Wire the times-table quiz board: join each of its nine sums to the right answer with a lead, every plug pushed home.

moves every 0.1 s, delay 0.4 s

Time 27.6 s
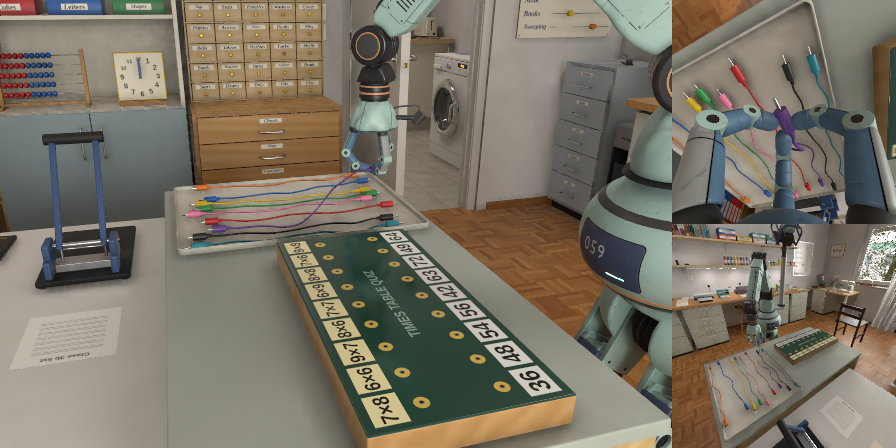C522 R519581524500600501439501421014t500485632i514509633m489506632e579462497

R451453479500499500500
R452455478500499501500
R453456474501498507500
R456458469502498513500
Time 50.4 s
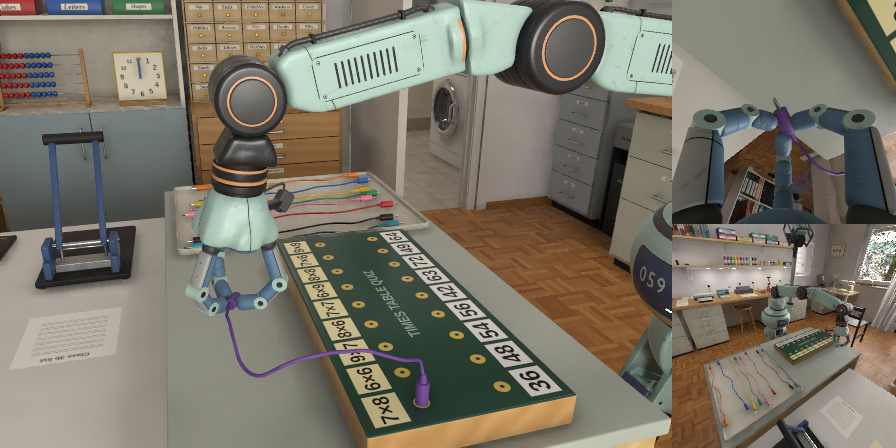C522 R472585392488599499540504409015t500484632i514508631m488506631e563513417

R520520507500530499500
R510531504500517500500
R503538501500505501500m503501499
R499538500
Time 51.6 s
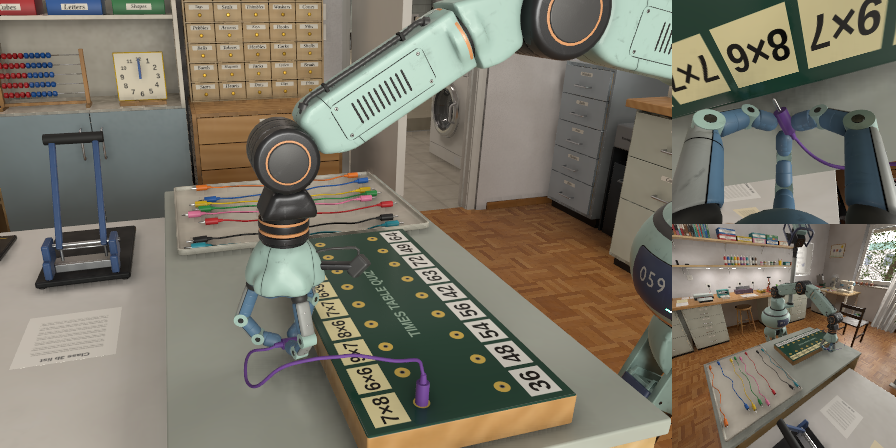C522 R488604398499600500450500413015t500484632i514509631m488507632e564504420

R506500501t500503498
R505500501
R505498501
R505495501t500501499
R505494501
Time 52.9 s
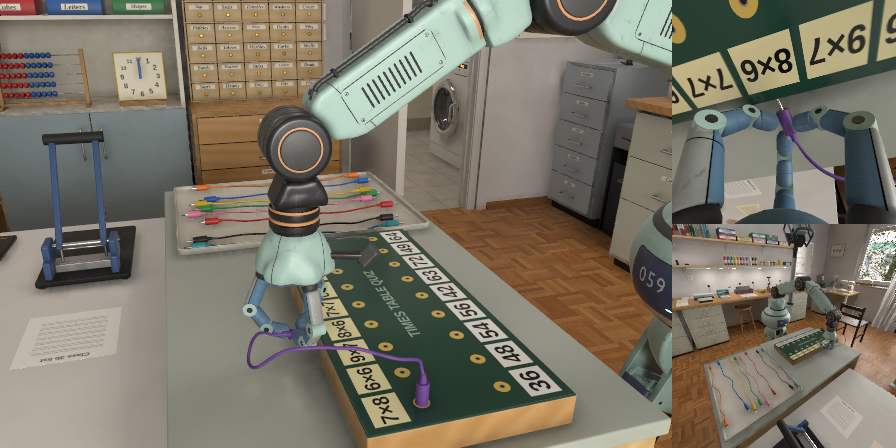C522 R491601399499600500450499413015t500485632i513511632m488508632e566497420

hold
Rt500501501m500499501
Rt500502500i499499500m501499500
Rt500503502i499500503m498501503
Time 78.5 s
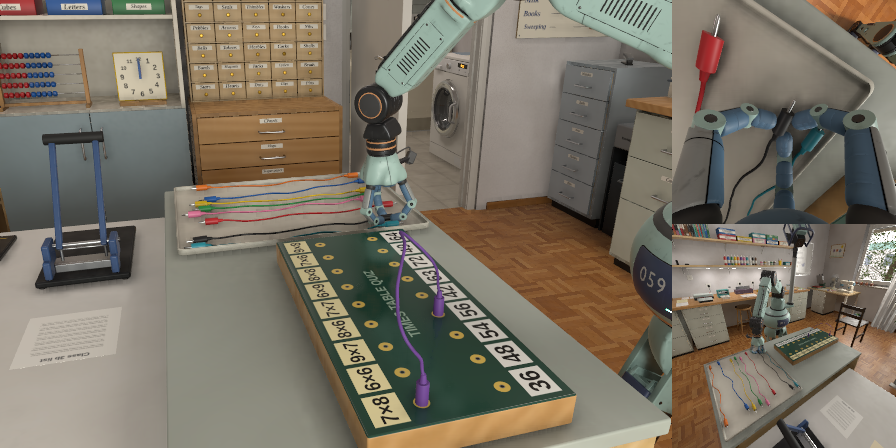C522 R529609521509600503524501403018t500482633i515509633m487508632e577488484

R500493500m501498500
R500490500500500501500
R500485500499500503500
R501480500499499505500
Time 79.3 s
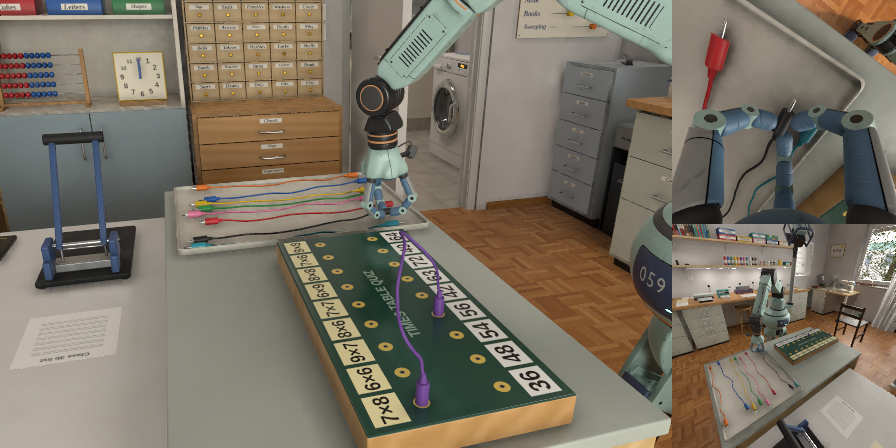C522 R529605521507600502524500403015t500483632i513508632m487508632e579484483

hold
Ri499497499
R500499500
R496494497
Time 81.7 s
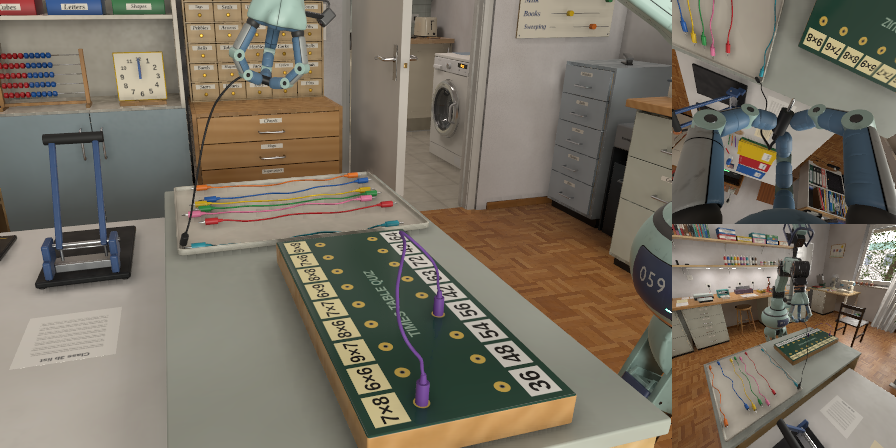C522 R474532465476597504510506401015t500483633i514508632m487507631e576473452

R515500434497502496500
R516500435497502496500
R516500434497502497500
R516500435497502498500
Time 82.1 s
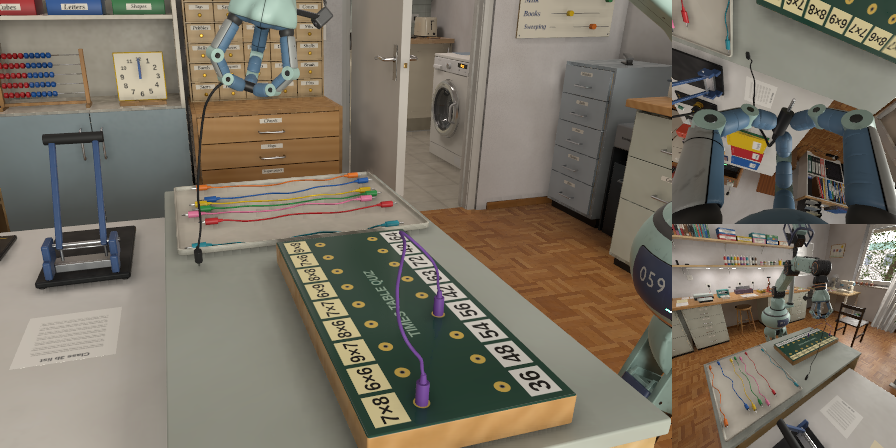C522 R474531435476597500507501400015t500483633i514508632m487507631e576472439

R516501436497502499500
R516508438497501499500
R515520444498501498500
R510540465500501495500
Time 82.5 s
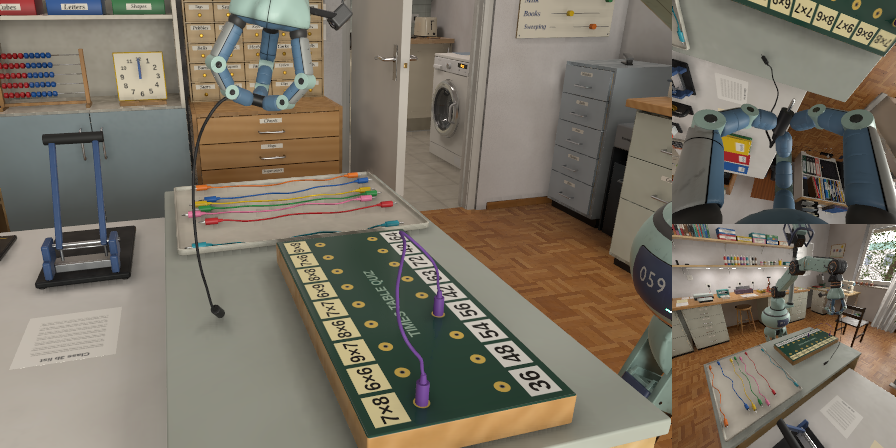C522 R481531405481598497504497400015t500483633i514508632m487507631e578471427

R505557486502501492500
R503567497503500490500
R502568500503500491500
R502567501502500494500
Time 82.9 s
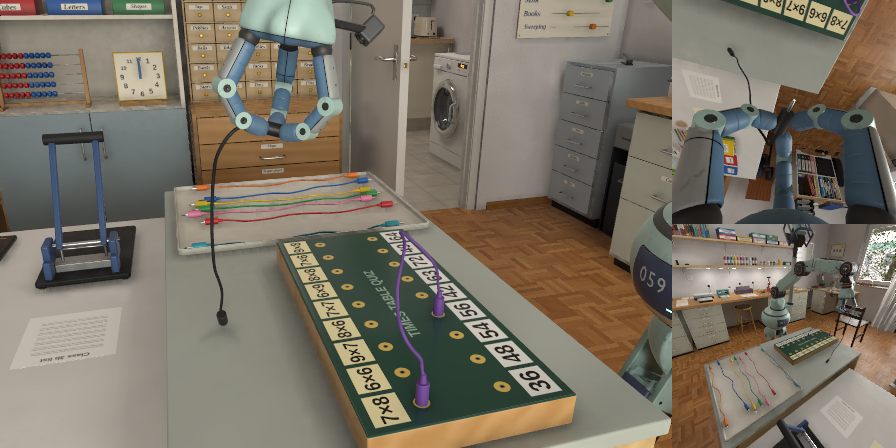C522 R488533381483598494501494400015t500483633i514508632m487507631e580474415

R503567502501500496500
R503563502501500498500
R503558501
R502548500
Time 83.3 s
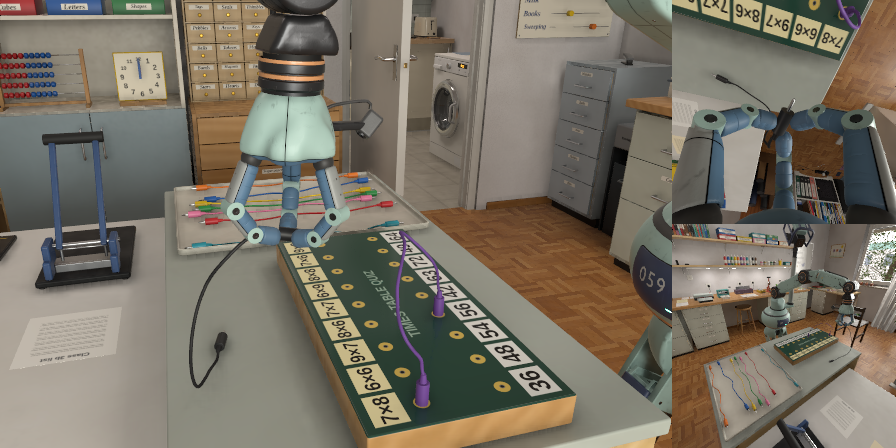C522 R491562375496600499500499400015t500483633i514508632m487507631e573488410

R501538500
R499527500
R499520500
R500511500
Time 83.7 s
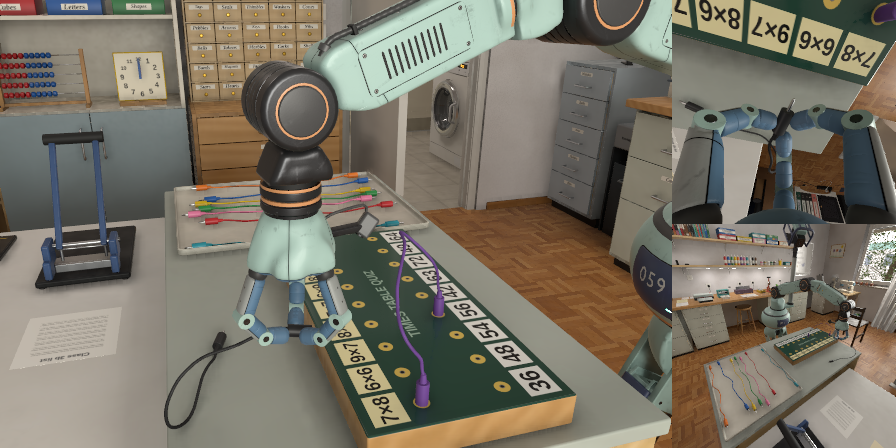C522 R493590376500600501500501400015t500483633i514508632m487507631e569500409

hold
hold
hold
hold
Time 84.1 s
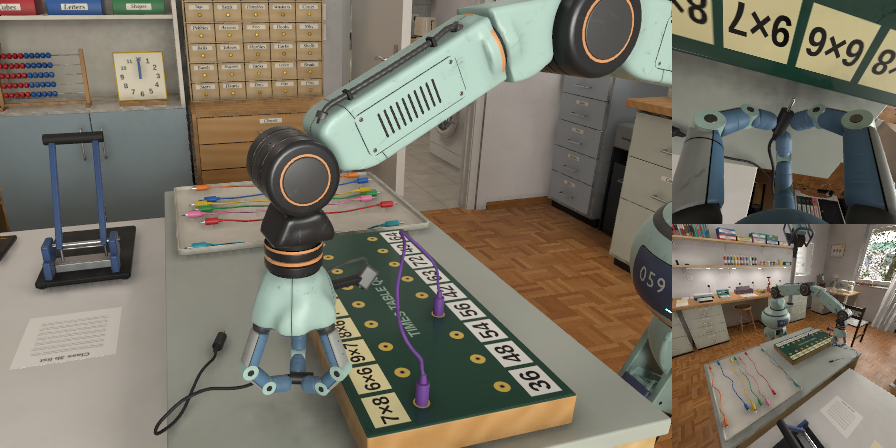C522 R493603376500600500500500400015t500483633i514508632m487507631e567508408

R505501501t500505496i496496497m502497498
R510502503499500500500t500506496i495495496m503496498
R510501503t500507496m504496498
R507500502
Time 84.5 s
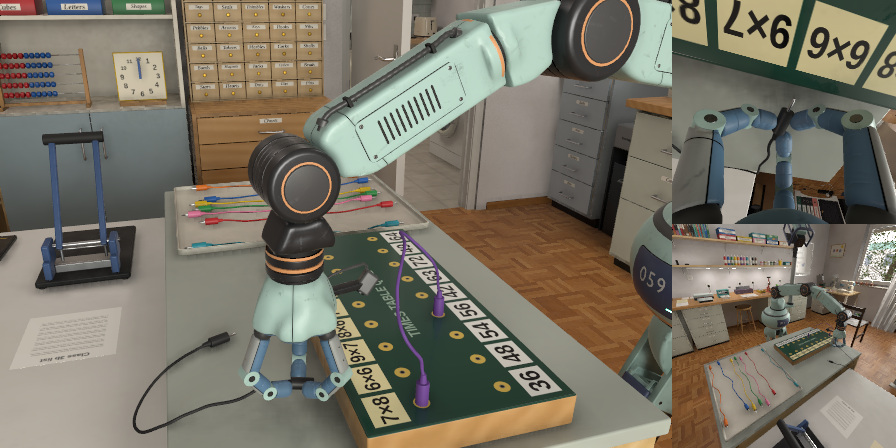C522 R493604376500600500500500400015t500483633i514508632m487507631e567508408

R504498501t500506497i497494497m503496498
R503495501
R503493501501499500500
R504493501
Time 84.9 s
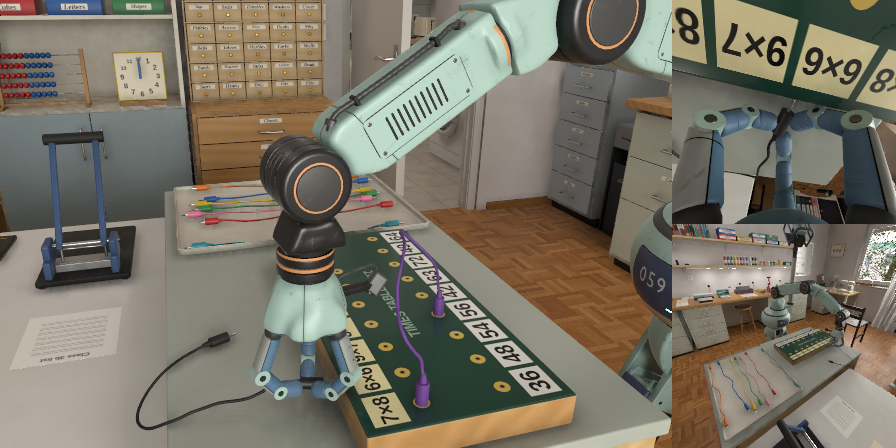C522 R496605377500600499499499400014t500484632i512508631m488507631e568503408

R504494501i500492497
R504495501500500499500
R506495501
R507495502
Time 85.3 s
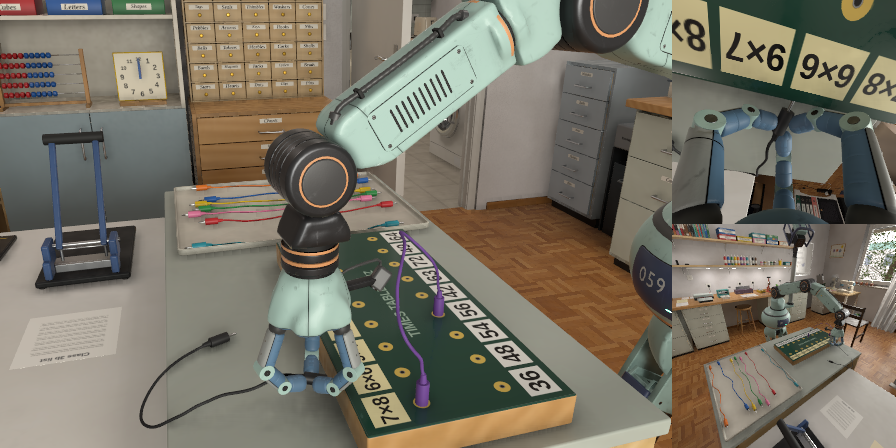C522 R496603377500600500499500400013t500484632i510508631m488506631e569501409

R507496502
R505497501t500506497i499498500
Rt500504498i500502502
Ri499503502
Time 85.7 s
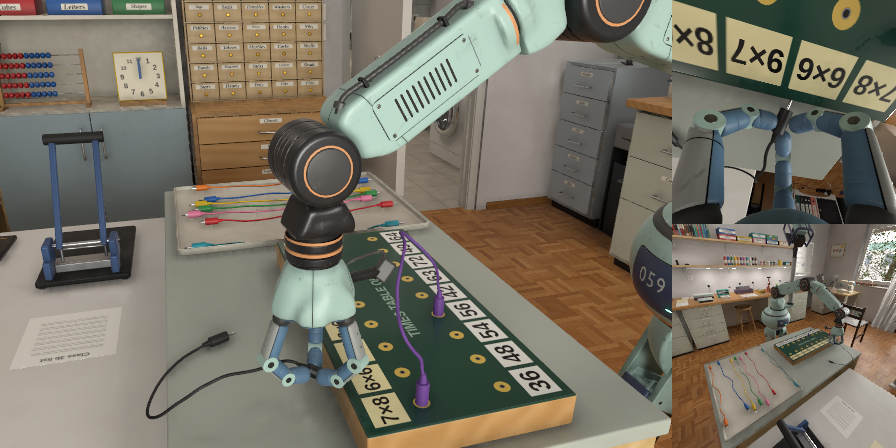C522 R498600377500600500500500400013t500483633i510508631m488506631e569498409

R500500501i498502500
Rt500502499i496500498m504497498
Rt500502500i495499497m505499498
Ri495499497
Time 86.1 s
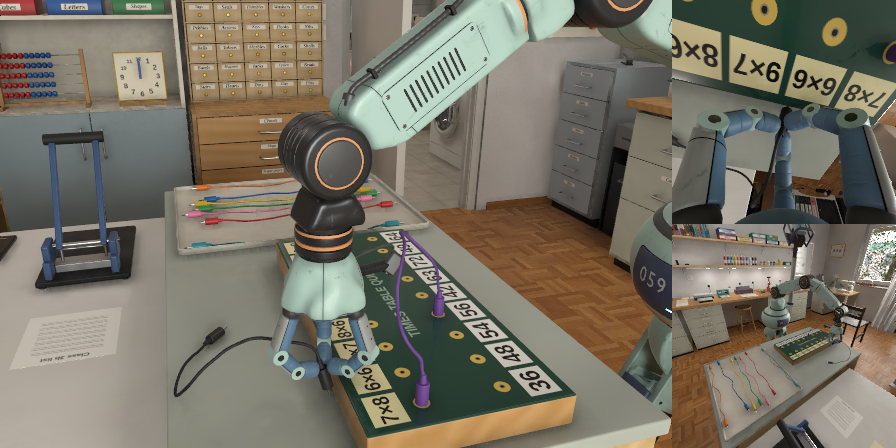C522 R500599378500600500500500400009t500488631i512503631m488506631e570495409

hold
R497500499t500502499i494498497m506499497
R488499496t500503498i493498496m507498496
R479496494i493497496
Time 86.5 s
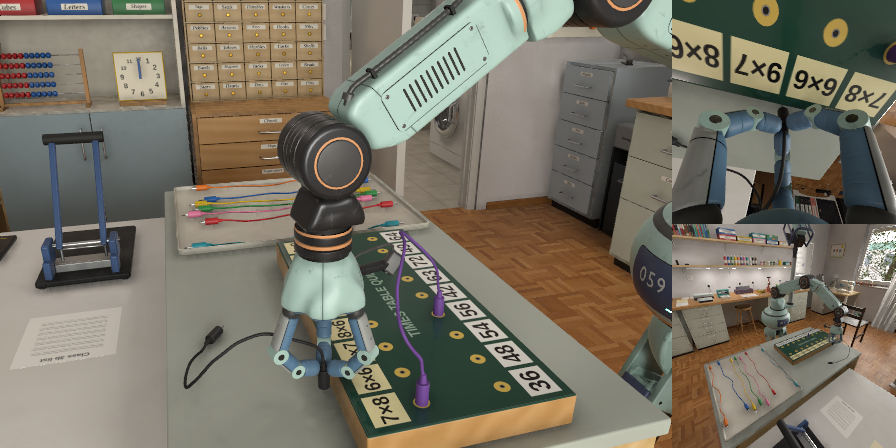C522 R500599378500600500500500400009t500488631i512505632m488505632e570495409

R473488493
R475477494
R488463497i492497495m508497495
R503458500t500504498i491496494
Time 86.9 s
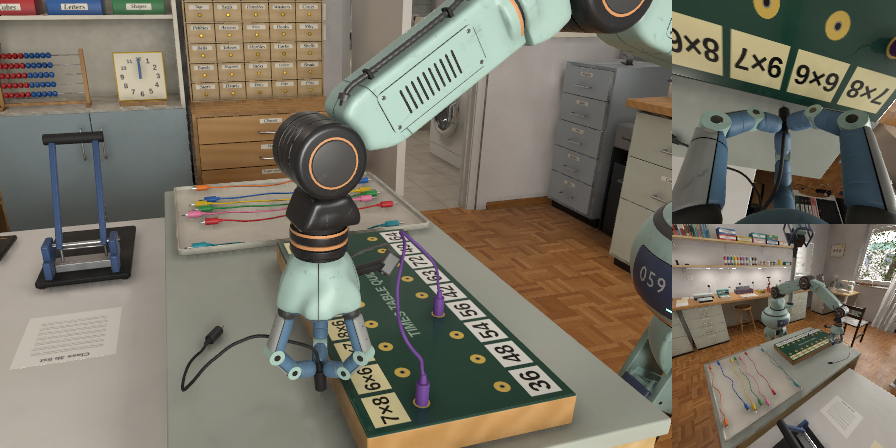C522 R498599377500600500500500400008t500489631i512505632m488505632e570498409

R522468502t500504497
R537483503m509496494
R547492504
R550499504
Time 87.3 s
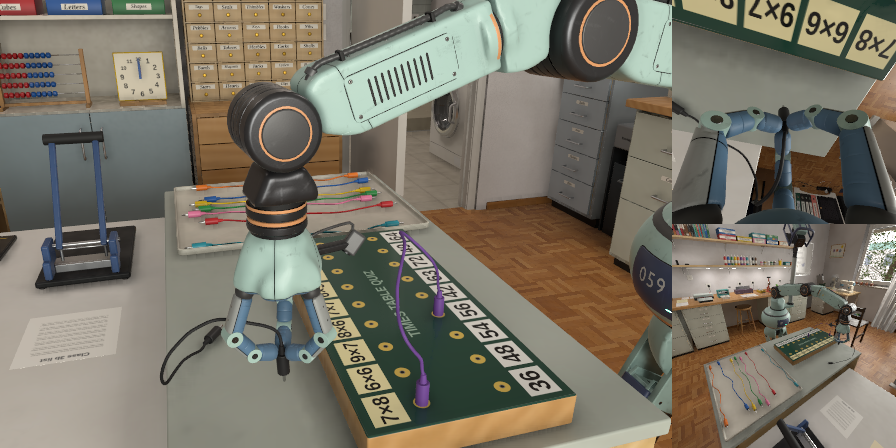C522 R489592375501600500500500400008t500489631i512505632m488505632e567507408

R547504504
R539509503500500499500
R524515502
R510518501
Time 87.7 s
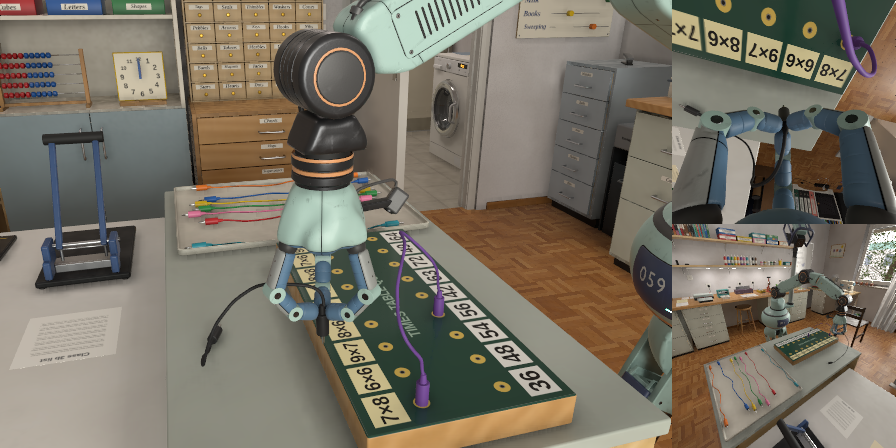C522 R503580376499600500500500400008t500489631i512505632m488505632e576483410

R503513500
hold
hold
hold
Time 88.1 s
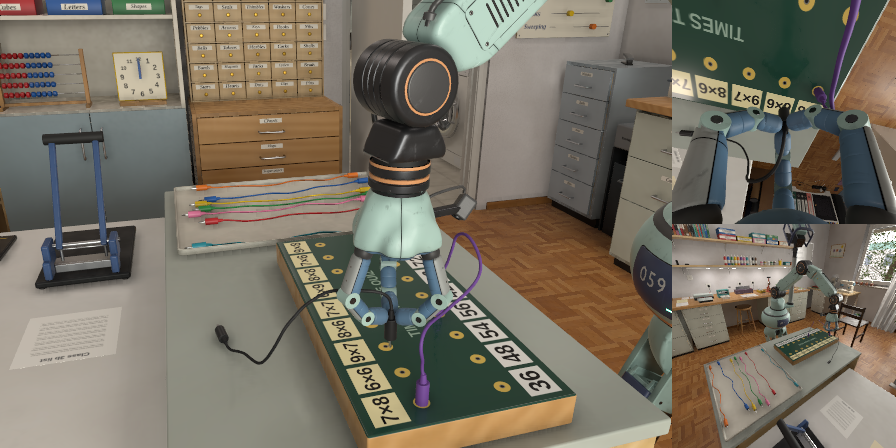C522 R519583378499600500500500400008t500489631i512505632m488505632e584471411

hold
R501501501
R505504503
R508507505
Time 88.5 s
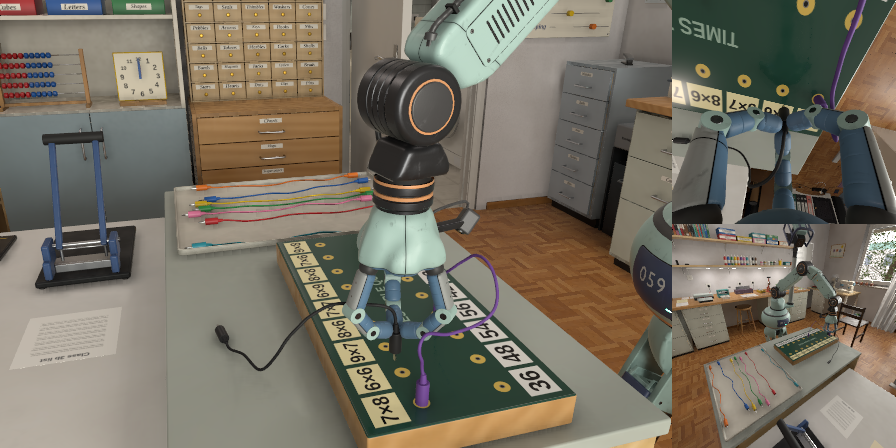C522 R520586378500600500500500400008t500489631i512505632m488505632e583472411

R506508505
R504508503
R501506500
hold
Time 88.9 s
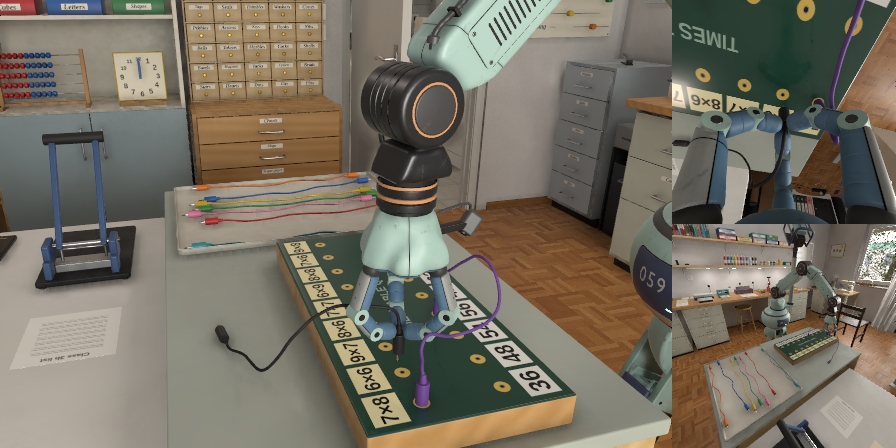C522 R521587378500600500500500400008t500489631i512505632m488505632e583472411

R500500500
hold
hold
hold
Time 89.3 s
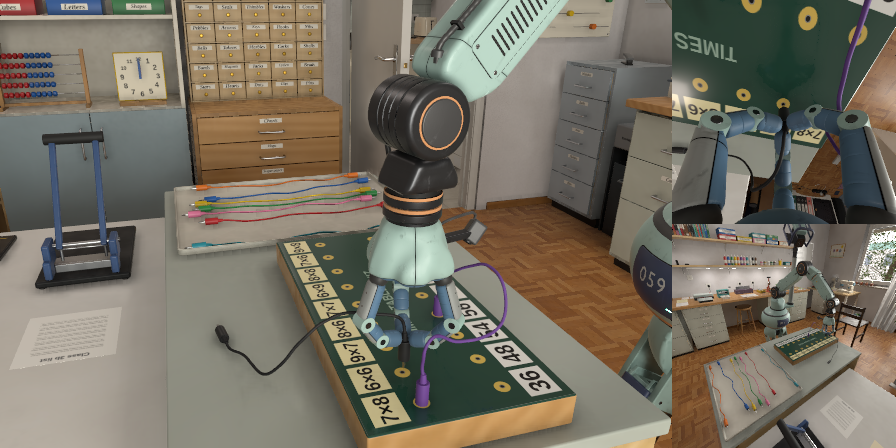C522 R522590379500600500500500400008t500489631i512505632m488505632e583472411

R500502500
R499503500
R499504500
R499504500
R500504499
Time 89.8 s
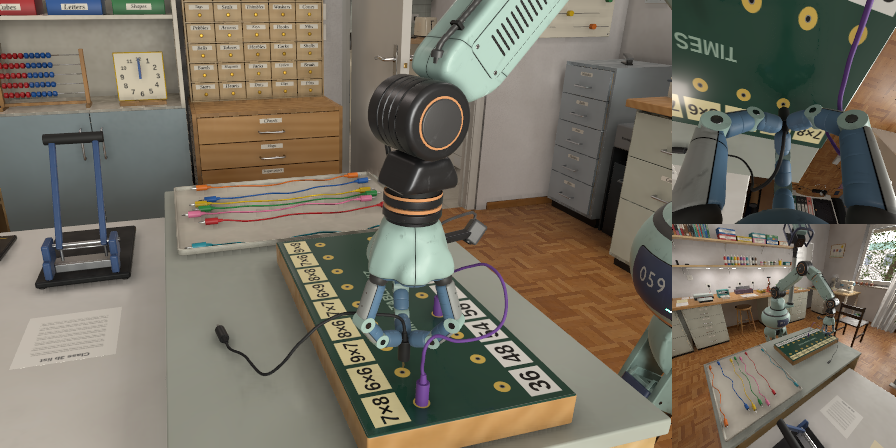C522 R522590379500600500500500400008t500489631i512505632m488505632e583472411

R500503500
R501503501
R501502503
hold
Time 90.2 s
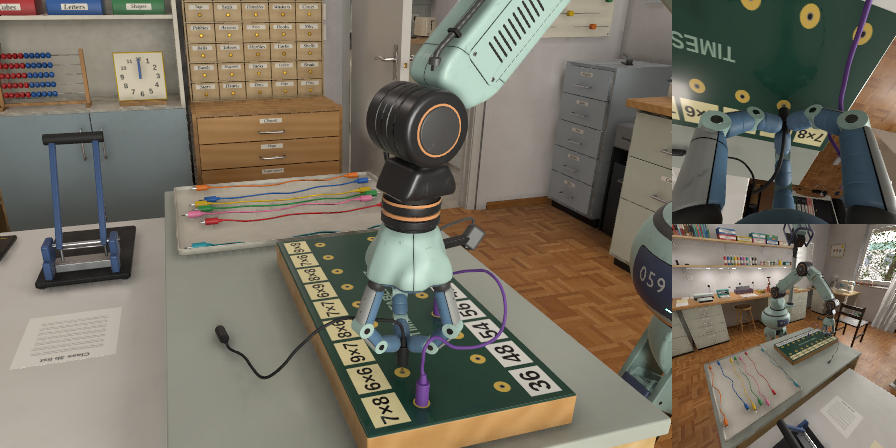C522 R522592379500600500500500400008t500489631i512505632m488505632e582473411

hold
hold
R500501500
hold
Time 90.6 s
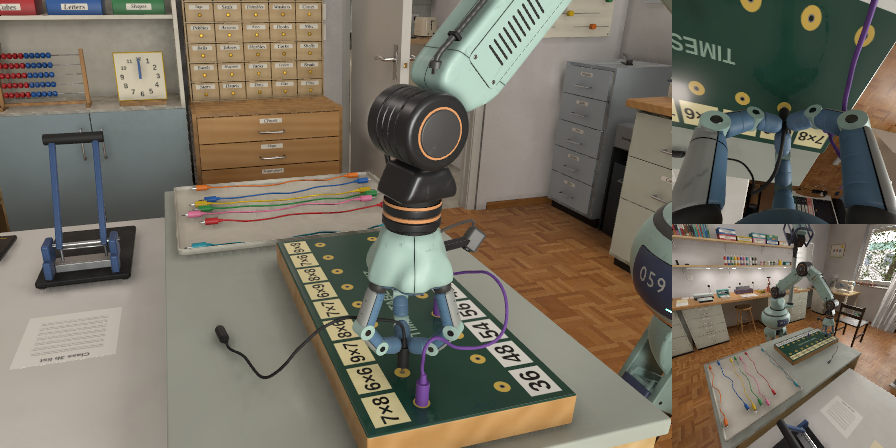C522 R522593380500600500500500400008t500489631i511505632m489505632e582473411

R500503500t500510494i485492489m515493489
R500505500t500516488i478488480m522489480
R500507500t500518487i476487478m524488478
R500509500i476487477m524487477
R500509500
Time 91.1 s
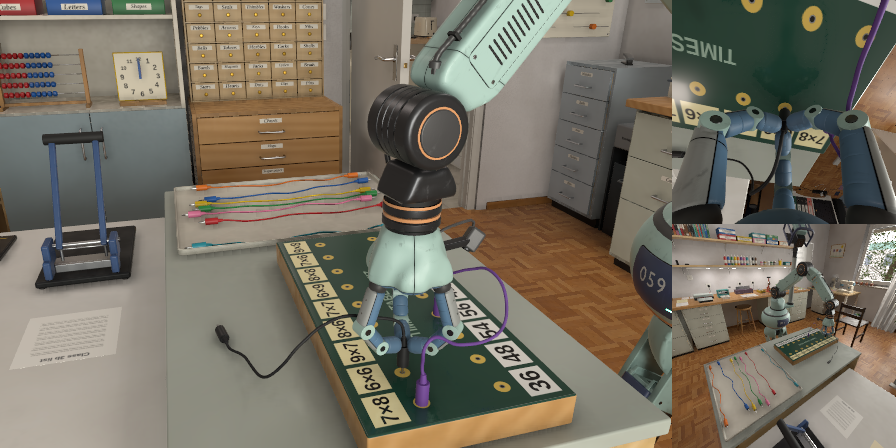C522 R522593380500600500500500400008t500488631i511505632m489505632e582473411

R500511500t500517486
R500512500
R500511500
R500512500
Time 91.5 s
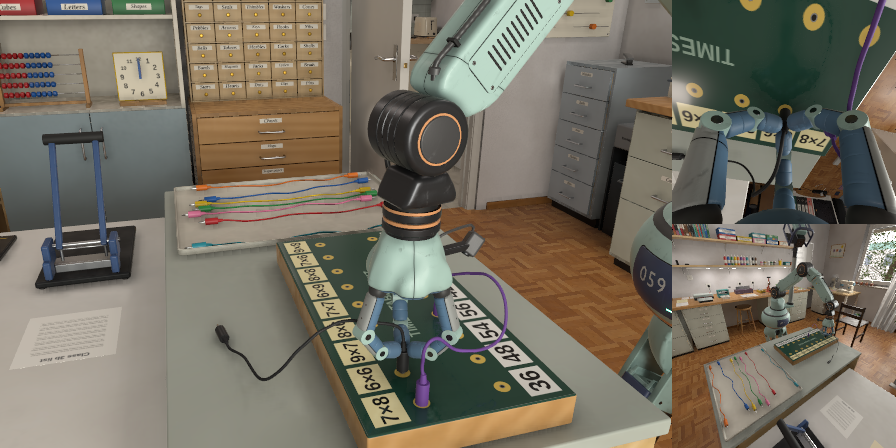C522 R522594380500600500500500400008t500489631i511506632m489506632e581474411

hold
R500510500
R500506500
R500503500
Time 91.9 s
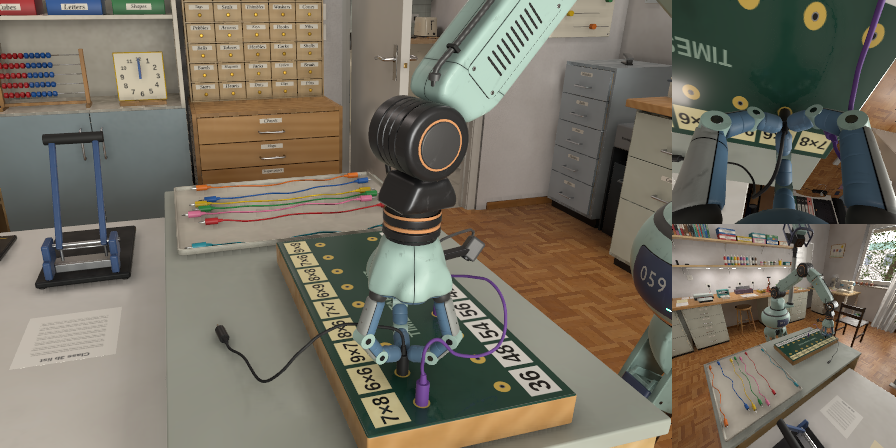C522 R522595380499600500500500400008t500489631i512506632m489506632e581475410

R500500500
R500499500500500500500
hold
hold
Rt500515488i478488480m522488480
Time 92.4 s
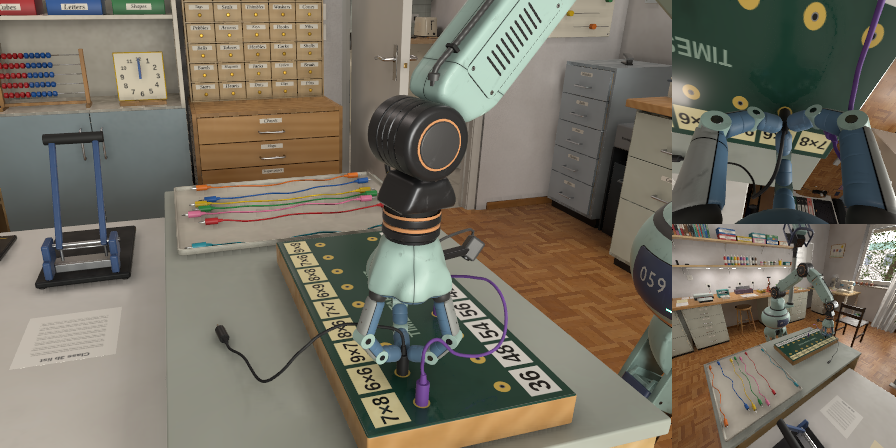C522 R522595380500600500500500400008t500489631i511506632m489506632e581475410

Rt500506494i488494490m511494490
Rt500494499i502502498m498502498
Rt500490501i507505500m492505500
Rt500488502i509506501m491506501
Rt500493502
Ri503502501m497502501
hold
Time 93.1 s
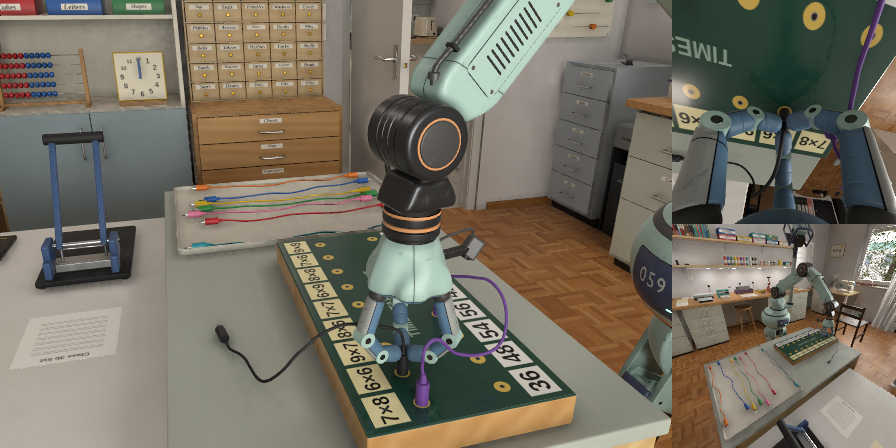C522 R522595380500600500500500400008t500489632i511505632m489506632e581475410

Rt500501500
R500499500
R500495500
R500488500
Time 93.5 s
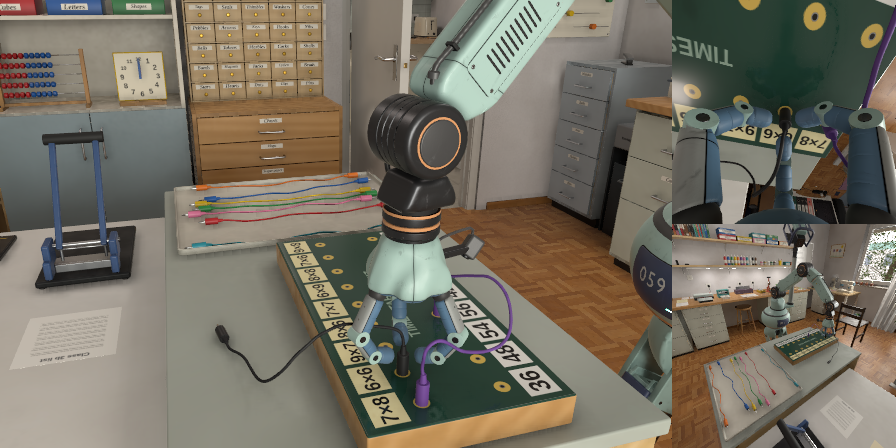C522 R522595380500600500500500400028t500478633i519511633m481511633e581475410

R501478500
R501468500
R499460502500495500500
R495456504500487500500
R482461510500476500500
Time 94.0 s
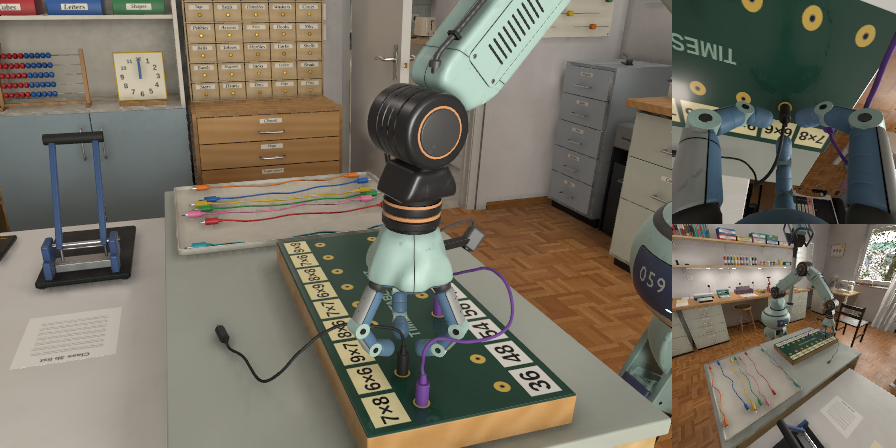C522 R522591380500600500500500400028t500479633i519511633m481511633e582473411

R464474520501466499500
R449488529501461499500
R442497533501459500500
R441501534501459500500
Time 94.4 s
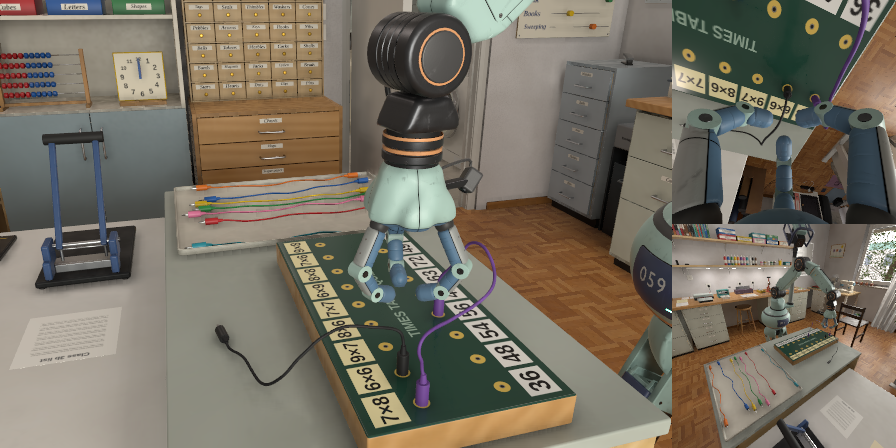C522 R521574381499600499514499401028t500479633i519511633m481511633e587465414

R443503532500460500500
R446510530500462503500
R452521527500467509500
R461531523500476511500
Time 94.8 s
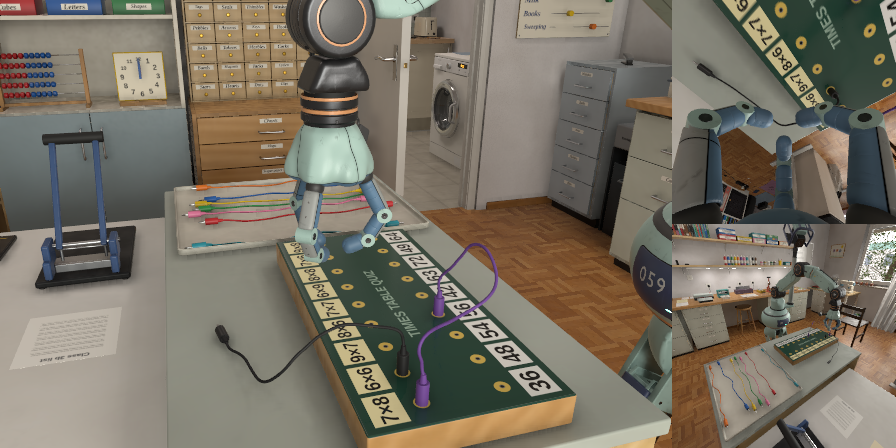C522 R498569394501600500567499425028t500479633i519511633m481511633e578474419

R470538517500488510500
R476544513499496508500
R481544509499500506500
R487538506500501505500
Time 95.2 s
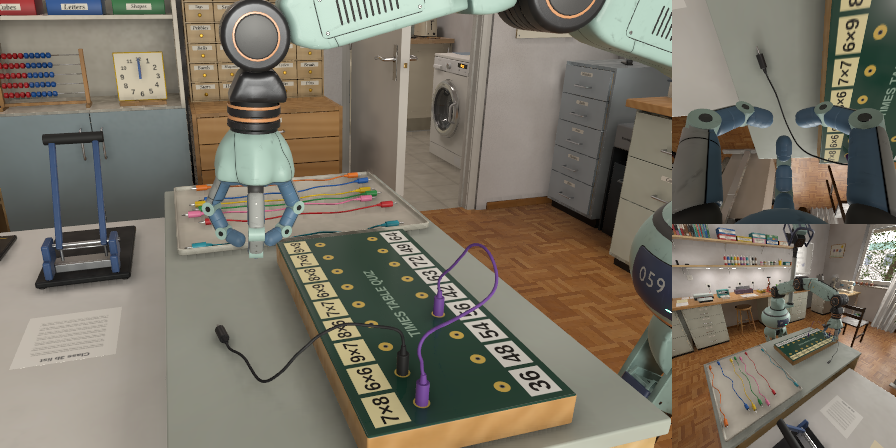C522 R478573405496600499594503465028t500479633i519511633m481511633e565497424

R492529503500500504500
R495517502500500503500
R498507501
hold
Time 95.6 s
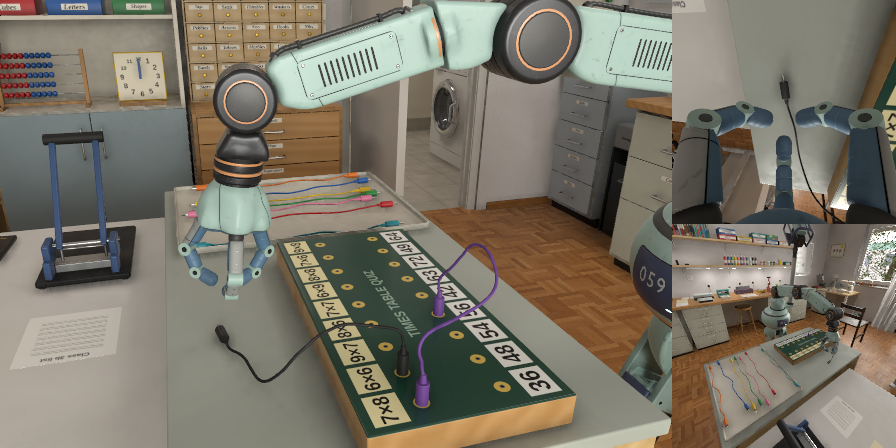C522 R467590411485599497596513475028t500479633i519511633m481511633e561511428

R500500499
hold
R499503499500505501500
R498509498500514502500
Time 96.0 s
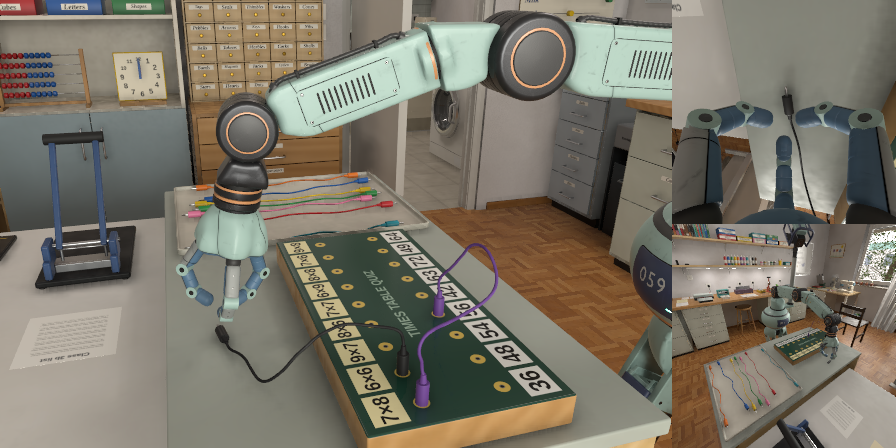C522 R465599412481598497595517475028t500479633i519511633m481511633e560516428

R498514497500522502500
R498516496500525502500
R498516497500520502500
R499516499501510501500
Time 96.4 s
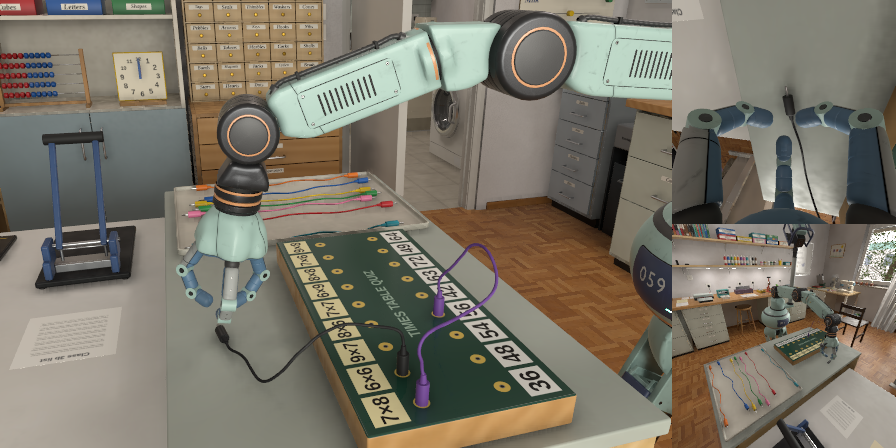C522 R464600412480598498593518470028t500479633i519511633m481511633e560516428

R499515499
R499512500
R500507500
R500503500500500499500
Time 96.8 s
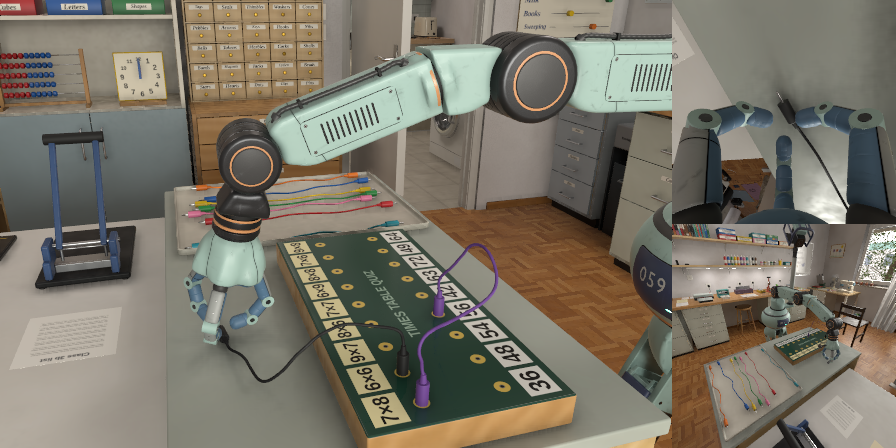C522 R464607411478598505579520442028t500479633i519511633m481511633e560522425

R500503500
hold
hold
Ri501502502
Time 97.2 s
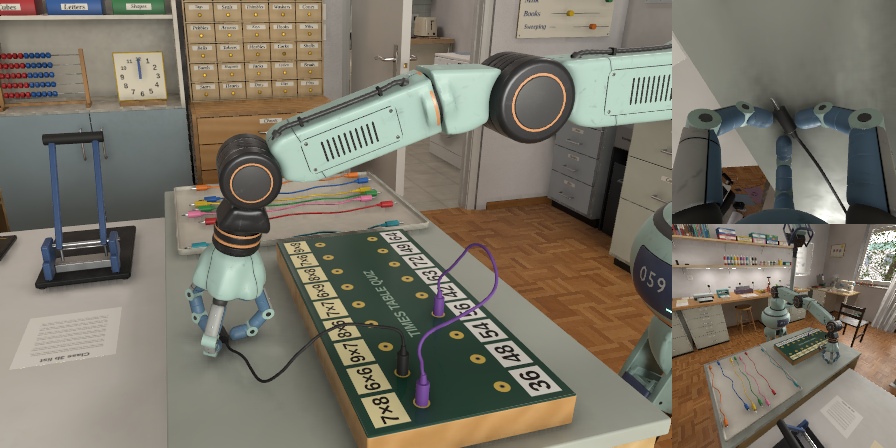C522 R464610411479598506579521442027t500479633i518510632m481511633e560529425

R499499500499500501500
R500493500497499501500i502502503
R500486501496499500500
R500479501496499500500i501500500
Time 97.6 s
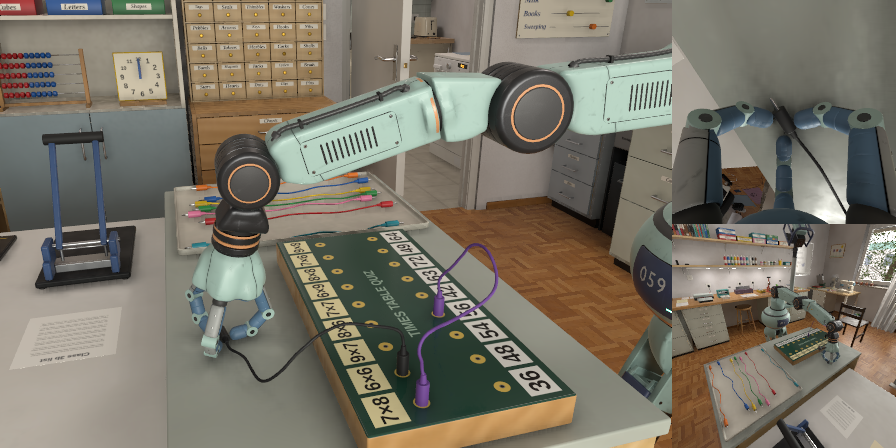C522 R464611411480598506579520442027t500479633i518510631m481511633e560532425

R500478500496499500500i499499499
R500480500496500500500i499499499
R501487501496501500500
hold
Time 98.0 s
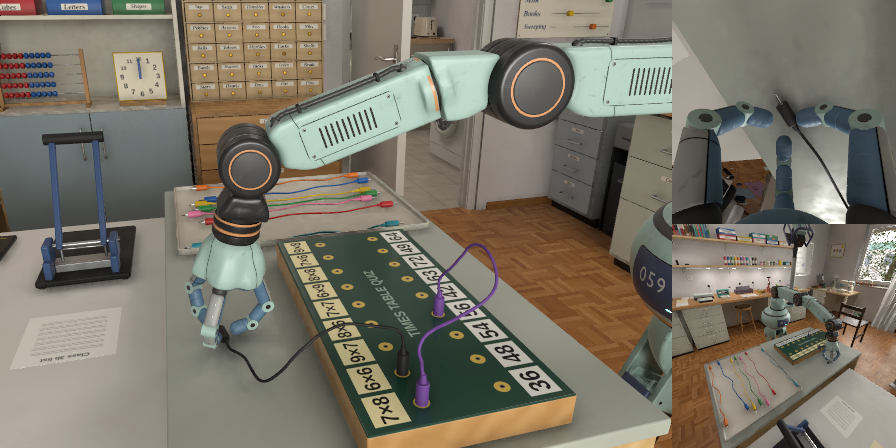C522 R464606411479598502579518442028t500479633i519512634m481511633e560524426

R500498500
hold
hold
R500500500498510499500
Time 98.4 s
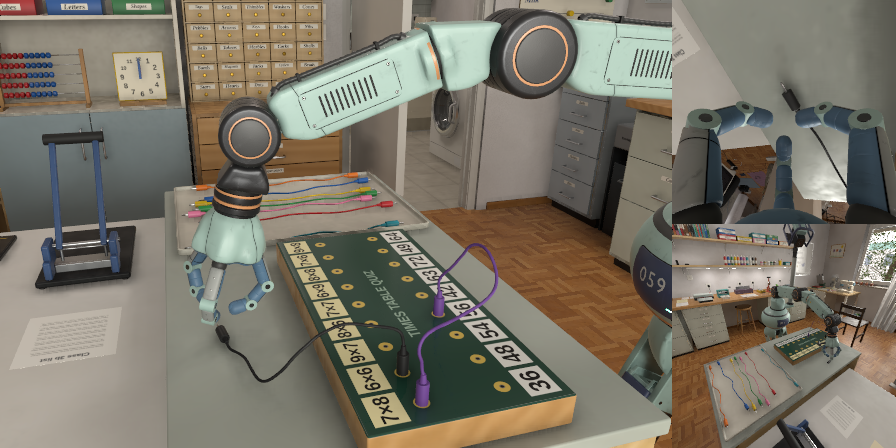C522 R464599411479598496579515441027t500479633i519511633m481511633e560516428

R501500501496520498500
R501501501495523498500
R501500501496522499500
R501500501498513499500
R500499500499504500500
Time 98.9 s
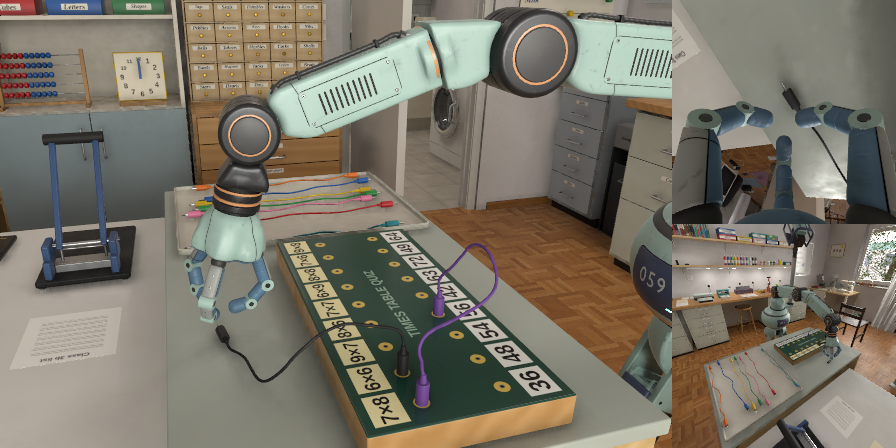C522 R464599411479598496576514436027t500479633i519511633m481511633e560516428

hold
R500500500500500500500
R500502500501498500500
R499506499503490500500
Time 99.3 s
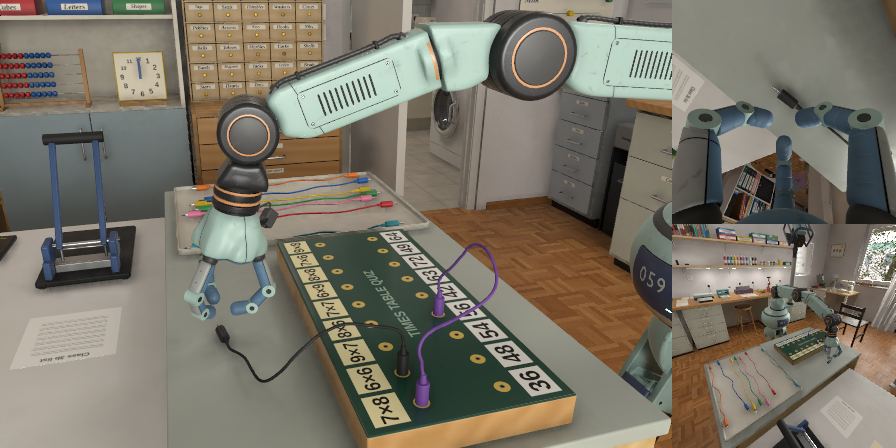C522 R464599411480598497554508416027t500479633i519511633m481511633e560516428

R499511499506481501500
R499515499508477501500
R499515499508478501500
R499516499506486500500
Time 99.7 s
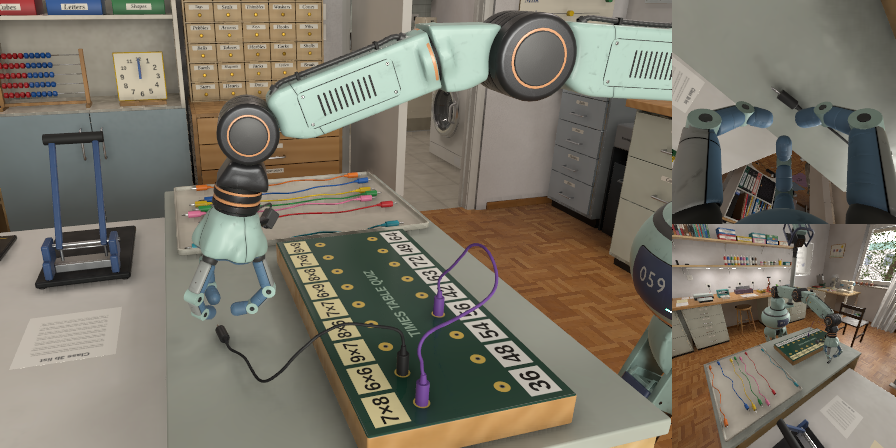C522 R464599411480598497555508417027t500479633i519511633m481511633e560516428

R499515500
R499512500502500500500
R500508500
R500505500
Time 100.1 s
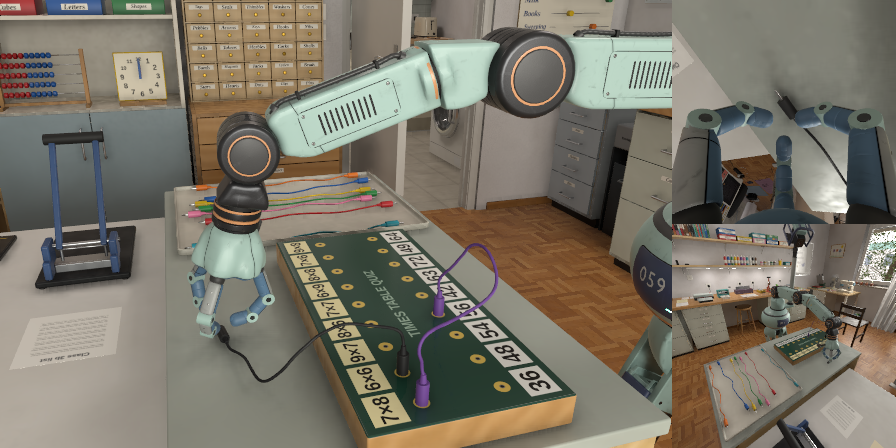C522 R464605411479598500577517438027t500479633i519511633m481511633e560522426

hold
hold
Rt500505500i496498501m504497500
hold
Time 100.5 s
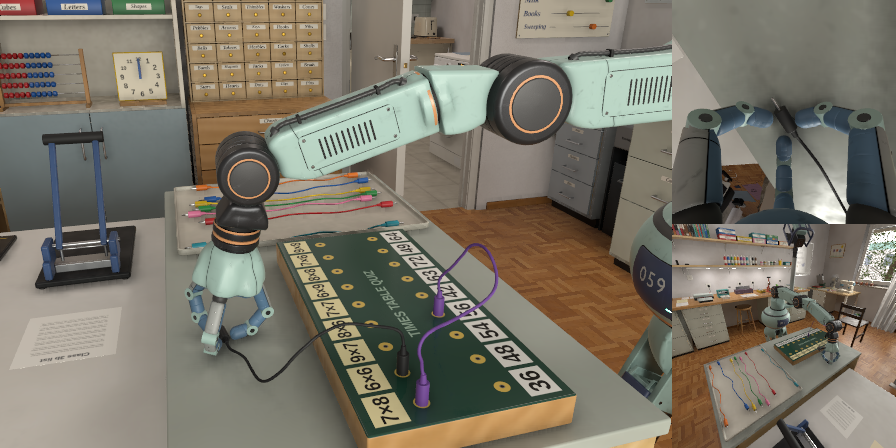C522 R464610411480598503580518442027t500479633i519511633m481511633e560529426

Rt500505500m505498500
Rt500501500i496498501m505498500
Rt500499500i501500501m505498500
Ri501500500m504497500
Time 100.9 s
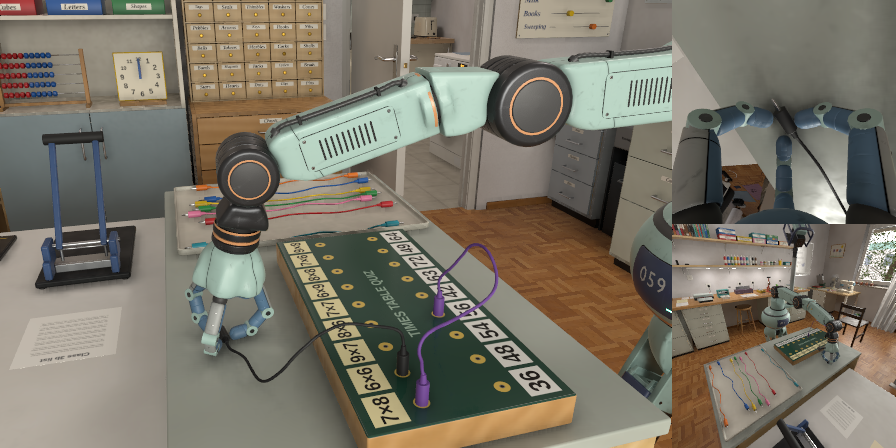C522 R464610411479598503579519442027t500479633i518510632m481511633e560530426

Rt500502499i498499499m502499499
Rt500504498i496498498m503498497
hold
R500499500
